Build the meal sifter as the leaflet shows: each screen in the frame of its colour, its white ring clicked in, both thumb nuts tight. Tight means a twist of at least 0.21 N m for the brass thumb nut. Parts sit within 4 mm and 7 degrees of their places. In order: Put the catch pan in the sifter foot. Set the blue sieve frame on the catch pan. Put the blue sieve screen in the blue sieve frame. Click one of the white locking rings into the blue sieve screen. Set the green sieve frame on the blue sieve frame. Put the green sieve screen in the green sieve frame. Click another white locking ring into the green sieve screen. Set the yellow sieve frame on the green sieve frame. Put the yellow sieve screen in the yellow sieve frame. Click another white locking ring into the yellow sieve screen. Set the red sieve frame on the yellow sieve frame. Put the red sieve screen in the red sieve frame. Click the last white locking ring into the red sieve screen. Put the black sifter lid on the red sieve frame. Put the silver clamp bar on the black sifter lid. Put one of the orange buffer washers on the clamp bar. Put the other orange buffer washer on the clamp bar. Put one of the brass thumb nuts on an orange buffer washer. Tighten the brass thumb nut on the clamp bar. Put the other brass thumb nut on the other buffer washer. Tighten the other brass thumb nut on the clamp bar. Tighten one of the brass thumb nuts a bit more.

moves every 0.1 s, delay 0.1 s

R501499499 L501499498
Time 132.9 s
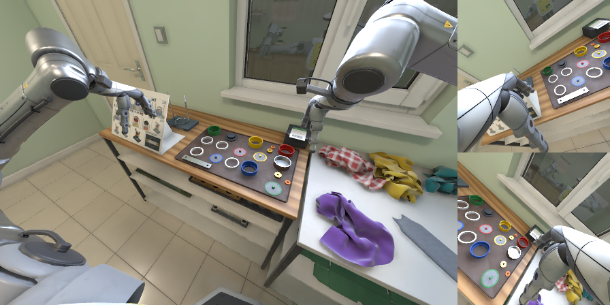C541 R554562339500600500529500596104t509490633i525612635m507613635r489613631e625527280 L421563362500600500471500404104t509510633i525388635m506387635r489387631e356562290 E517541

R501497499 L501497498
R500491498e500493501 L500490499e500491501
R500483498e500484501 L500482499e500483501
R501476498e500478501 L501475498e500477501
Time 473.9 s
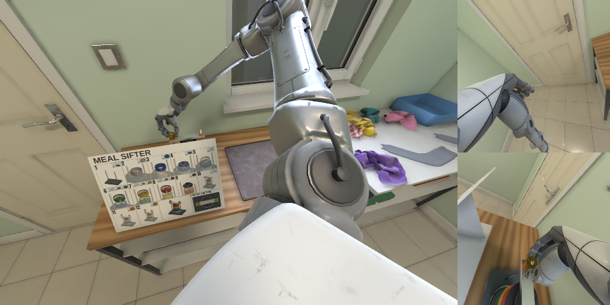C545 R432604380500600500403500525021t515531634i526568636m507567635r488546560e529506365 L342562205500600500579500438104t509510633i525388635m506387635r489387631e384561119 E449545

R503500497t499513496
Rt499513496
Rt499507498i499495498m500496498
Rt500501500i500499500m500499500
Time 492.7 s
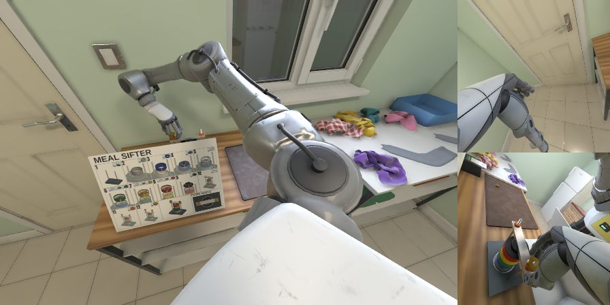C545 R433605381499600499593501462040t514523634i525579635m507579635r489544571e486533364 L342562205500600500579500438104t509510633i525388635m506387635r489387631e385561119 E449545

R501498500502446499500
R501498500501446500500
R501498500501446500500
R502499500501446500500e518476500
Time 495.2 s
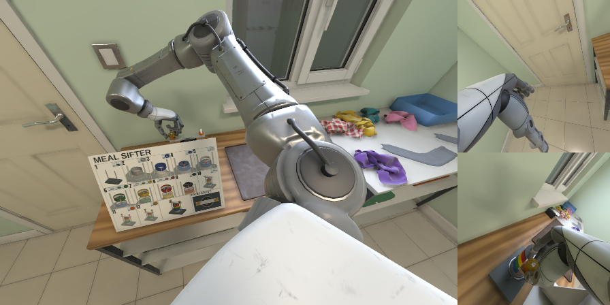C545 R433604381500600500589500546026t514525634i526565636m507569636r489544571e489518362 L342562205500600500579500438104t509510633i525388635m506387635r489387631e384561119 E449545

R503500499500553500500t501514497i499496498m500490497r500500497
R502500499500553500500t501512497i499495498r500500497
R502500500500553501500t501513497i499494498m499489497r500500497
R502500500500553501500t501512497r500500497e506520506
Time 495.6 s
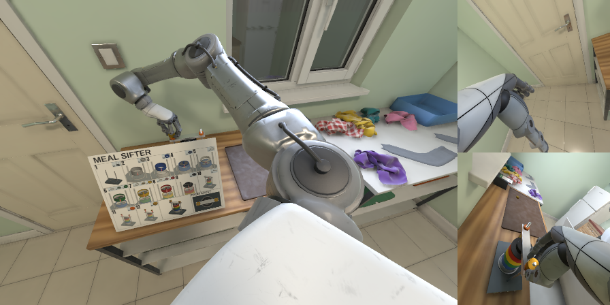C545 R433604381501600500595500470021t515529634i525564635m507568636r489544568e484529363 L342562205500600500579500438104t509510633i525388635m506387635r489387631e384561119 E449545

R502500500499553501500t501512497m499488496r500500497
R501500501500553501500t500512497r500500497
R501500501500554501500t500512497r500501497
R501500501500554501500t500511497r500501497
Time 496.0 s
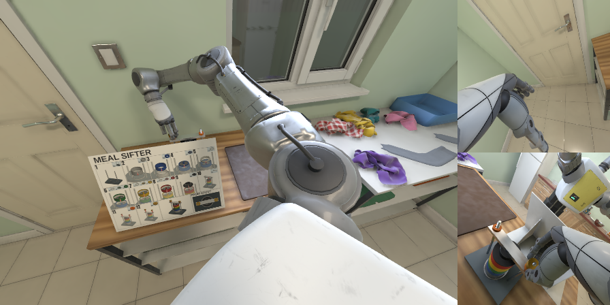C545 R433604381501600501547500412020t515530634i525565635m507569637r489544564e490536367 L342562205500600500579500438104t509510633i525388635m506387635r489387631e384561119 E449545

R501500502500554501500t500511497r500501497
R501500502500554502500t500511497r500501498
R501500502500554502500t500511497e555489507
R501500503501553502500t500510497i499493498r499502499
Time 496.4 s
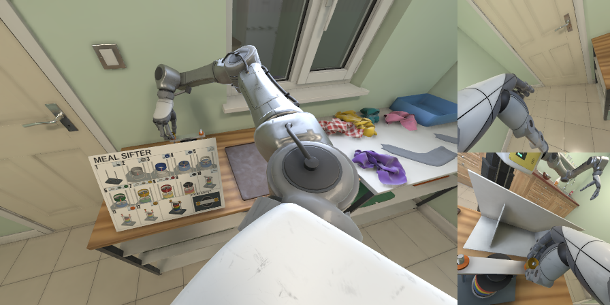C545 R433604380501600500470500404020t515530634i526565635m507569637r489545561e509537372 L342562206500600500579500438104t509510633i525388635m506387635r489387631e384561119 E449545

R501500503501554501500t500510497
R502501503501554501500t500510498
R502501503501554502500t500511498
R503500503501552502500t500511498
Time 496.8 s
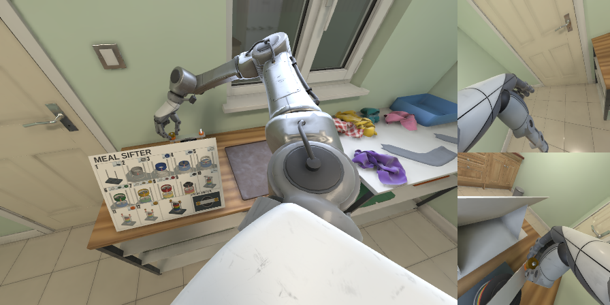C545 R433604380502600500412502453021t515530634i526565635m507569637r488547560e529529373 L342562206500600500579500438104t509510633i525388635m506387635r489387631e384561120 E449545

R503500503501543502500t500511497m499487495
R503501503501532501500t500511497
R503501503501527500500t500511497e485462489
R503501502501525500500t500511497e472454485
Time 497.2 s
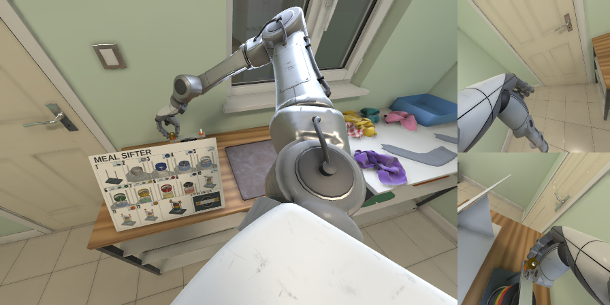C545 R432604380500600499400500509020t515530634i526564635m507568637r488547560e534517369 L342562206500600500579500438104t509510633i525388635m506387635r489387631e384561120 E449545

R504500503501516500500t500511497
Rt500512497i499495498
Rt500512497
Rt500512497
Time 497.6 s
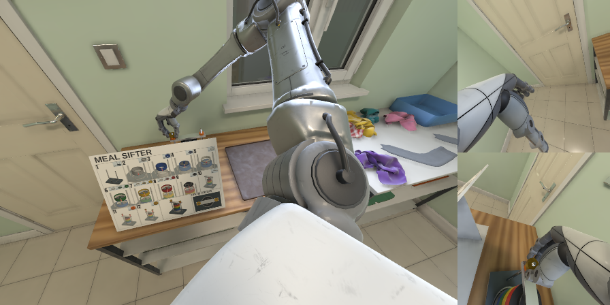C545 R432604380500600500404500528021t515529634i526564635m507568637r488547560e527505365 L342563206500600500579500438104t509510633i525388635m506387635r489387631e385561120 E449545

Rt500509498i499495499m499490496
Rt500503500i499498500m500496499
Rt500499500i499500500m500500499
Ri500501500m500501500
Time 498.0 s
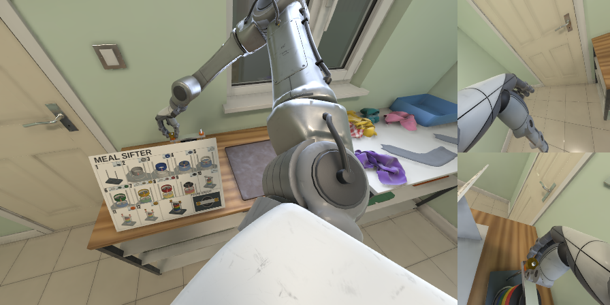C545 R432604380500600500404500528022t515529634i526565636m507569637r488547560e527504365 L342562206500600500579500438104t509510633i525388635m506387635r489387631e385561120 E449545

Rt500499500
Rt500499500i500500499m500501500
Rt500497500i499501499m500502500
Rt499494500i499506499m500507499r500499503
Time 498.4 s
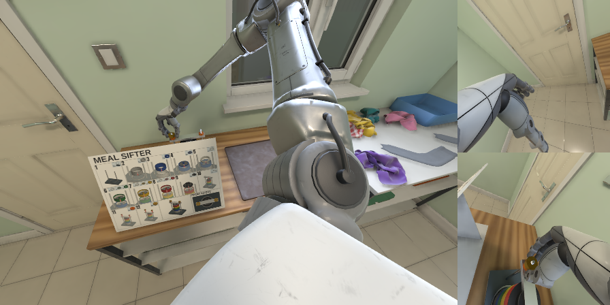C545 R432604381500600500404500528026t515528634i527569636m507570637r488547560e527505365 L342562206500600500579500438104t509510633i525388635m506387635r489387631e384561119 E449545

Rt499492500i500511499m500510499r500499505
Rt499495500i499512499m500507499r500499506
Rt500499500i499507500r500499506
Ri499501501r501499505
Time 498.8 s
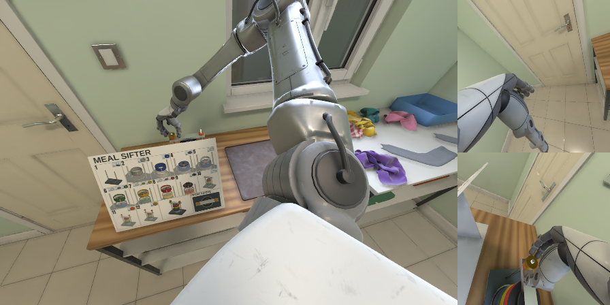C545 R433605381500600500404500528043t514521634i526580634m507579636r488546566e527504364 L342562205500600500579500438104t509510633i525388635m506387635r489387631e384561119 E449545

R501499499500499500500t500502500i500498501r501498504
R501500498500486500500r501498503e514525510
R501500499500471500500r500499502
R503500502500460500500
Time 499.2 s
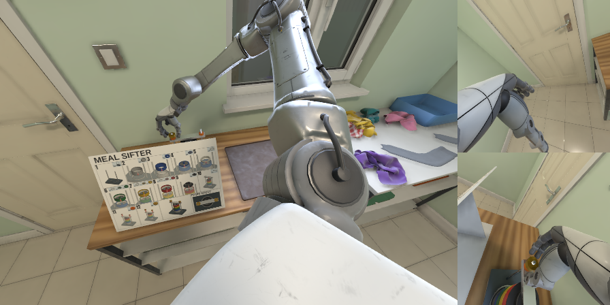C545 R433605380501600500401501515041t514522634i526579635m507579636r490543571e530508366 L342562206500600500579500438104t509510633i525388635m506387635r489387631e384561120 E449545

R503499502499453501500
R501499500499449501500
R500499499499447501500
R499499498499446501500
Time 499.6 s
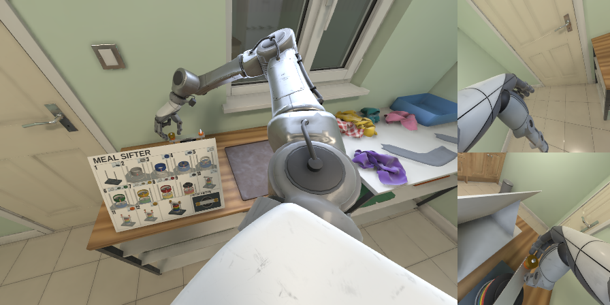C545 R433605381501600501414501449041t514523634i526579635m507579636r489543571e532527371 L342562205500600500579500438104t509510633i525388635m506387635r489387631e384561119 E449545

R500500499499446500500e448518501
R500500499500446499500
R500499499500446499500
R500499498500446499500e440505488
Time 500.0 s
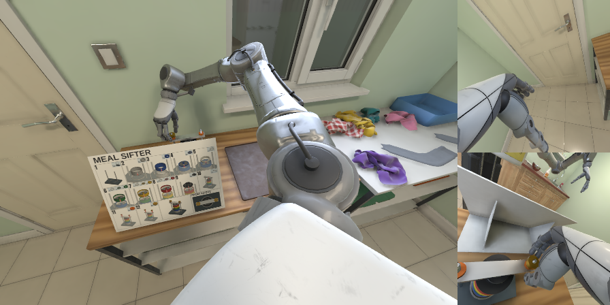C545 R433605381499600500476500403041t514523634i526579635m507579636r489543571e514535372 L342562205500600500579500438104t509510633i525388635m506387635r489387631e384561119 E449545

R500499499500446499500
R500498499501446499500
R500499498501446498500
R501499499502446498500
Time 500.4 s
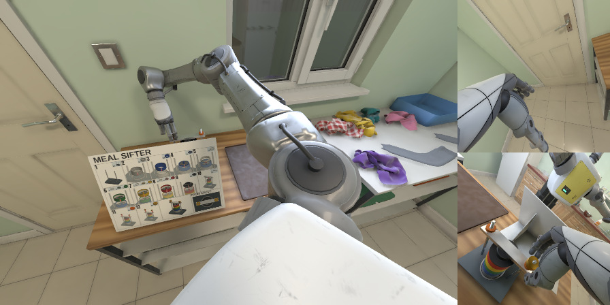C545 R433604381498600499551500414041t514523634i526579635m507579636r489543571e493536368 L342562205500600500579500438104t509510633i525388635m506387635r489387631e385561119 E449545

R501498499502446499500
R502498499501446499500e482478488
R501499500501446499500
R501499500501446499500
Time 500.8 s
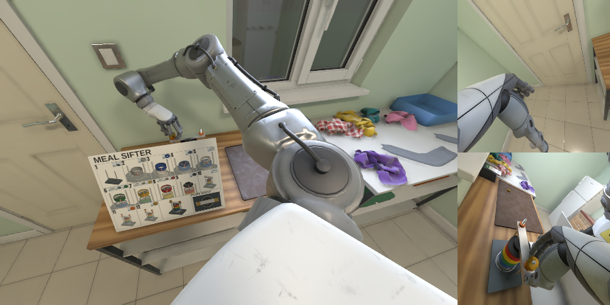C545 R433605380499600499597501476041t514523634i526579635m507579636r489543571e484529363 L342562205500600500579500438104t509510633i525388635m506387635r489387631e385561119 E449545

R501499500501447499500
R502498500501446499500
R502498500501446500500
R501498500501453500500
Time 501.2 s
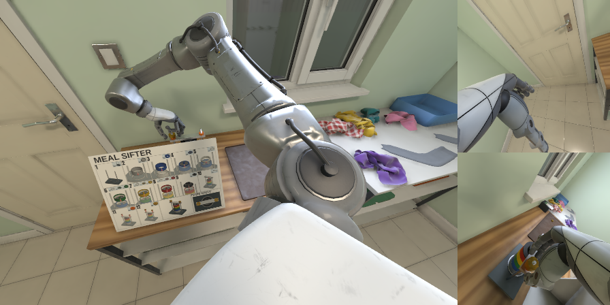C545 R433605381500600499586500551041t514523634i526579635m507579636r489543571e487519361 L342562205500600500579500438104t509510633i525388635m506387635r489387631e385561119 E449545

R501498500501473500500
hold
R501500500500499500500
hold
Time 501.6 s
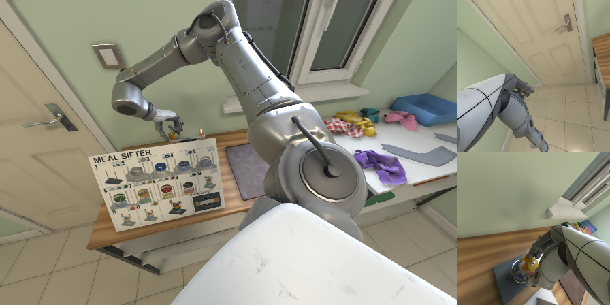C545 R432604381500600500564500577041t514523634i526579635m507579636r489543571e492514362 L342562205500600500579500438104t509510633i525388635m506387635r489387631e384561119 E449545

Rt500502500i500497500m500497500
Rt501504500i500495500m500494500
Rt501504500i500495500
Rt501504500i500495500m500494500
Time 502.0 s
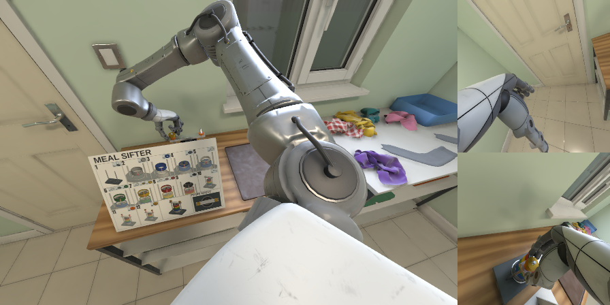C545 R433605380500600500564500577035t514525634i526576635m507575636r489543571e492514362 L342562205500600500579500438104t509510633i525388635m506387635r489387631e384561119 E449545

Rt501504500i500495500m500494500
Ri500495500m500494500
Rt501504500i500495500m500494500
Rt500499500i500495500m500499499
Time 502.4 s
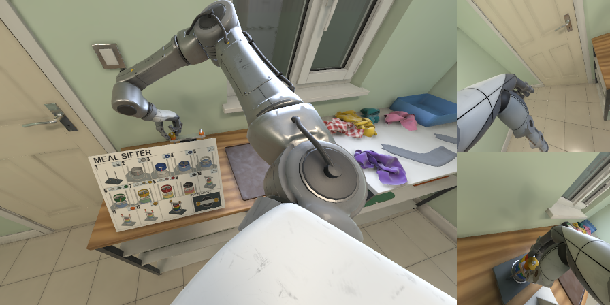C545 R433605380500600500564500577025t515528634i526570636m507569636r489543571e493514362 L342562205500600500579500438104t509510633i525388635m506387635r489387631e385561119 E449545

R501499500500506500500t500501500i500499500m500498499
R501499500500526500500t500506499i499498499m500496498r500500499
R501500500500544500500t501512497i499496498m500494498r500500497
R501501500500552500500t501515496i499494498m499493497
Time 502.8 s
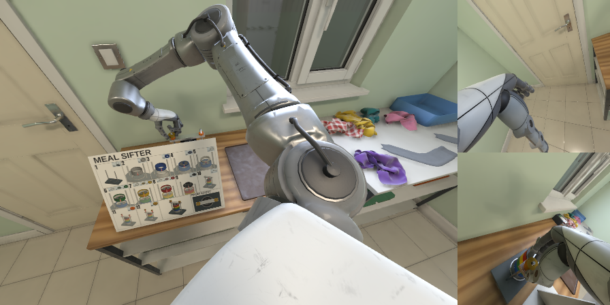C545 R432604381500600500581500559024t515528634i526568635m507568635r489544571e490516362 L342562205500600500579500438104t509510633i525388635m506387635r489387631e384561119 E449545

R501500501500553500500t501514496r500500497
R502500501500553500500t501513497r500500497
R502500501500554501500t501513497m500493498r500500497
R502500501500554501500t501512497r500500497
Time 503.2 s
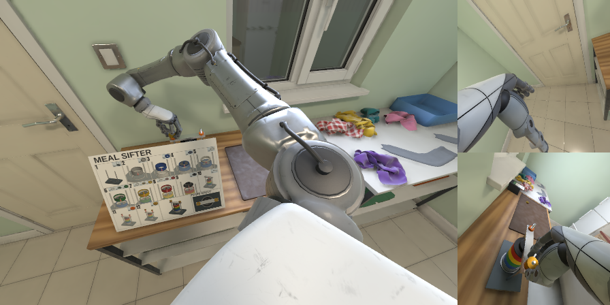C545 R433604380500600500599500485022t515530634i526568635m506568635r489544567e484527362 L342562205500600500579500438104t509510633i525388635m506387635r489387631e385561119 E449545

R502500501500553501500t501512497r500501497
R502500501500553500500t500512497i499493498m500492497r500501497
R502500501500554500500t500512497r500501497
R502501501500554501500t500512497r500501497e532508513
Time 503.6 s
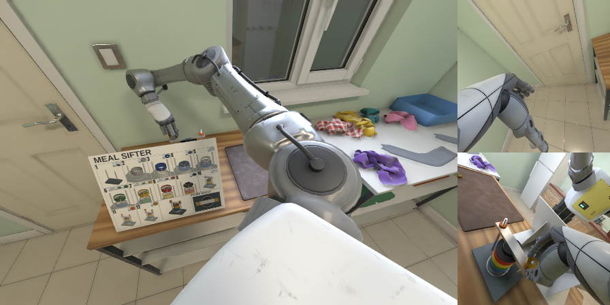C545 R433604380501600501560500420022t515530634i526568635m507568636r489545563e487536365 L342562205500600500579500438104t509510633i525388635m506387635r489387631e385561119 E449545

R502501501500554502500t500512497
R502500501500554502500t500512497r500501499
R502500501499554501500t500512497r500501499
R502500501499554501500t500512497
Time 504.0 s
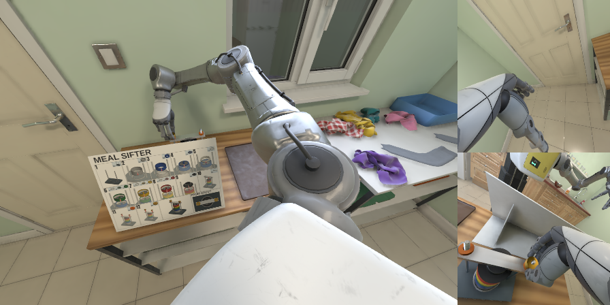C545 R432604380501600501487501401022t515530634i526568635m507568635r489546561e504537371 L342562205500600500579500438104t509510633i525388635m506387635r489387631e384561119 E449545

R502500501500555502500t500512497e553487504
R502500501500554502500t500512497
R502500501500554502500t500512497
R502500500500554501500t500512497
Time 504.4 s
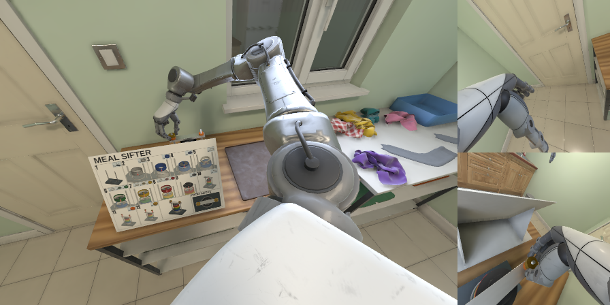C545 R432605380501600500420501439022t515530634i526568635m507568635r489546560e525532373 L342562206500600500579500438104t509510633i525388635m506387635r489387631e384561119 E449545

R502500500500551501500t500512497
R502500500500541502500t500512497m500494498
R501500500501532501500t500512497
R501501499501528500500t500512497e478457487
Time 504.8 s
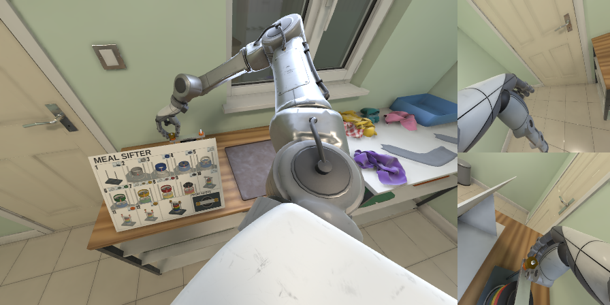C545 R432605381500600499400500502021t515530634i526568635m507567635r489546560e534520370 L342562206500600500579500438104t509510633i525388635m506387635r489387631e384561119 E449545

R501500499500523500500t500513497e470454484
R502499500500513500500t500513496
Rt500513496
R502500500t500513497
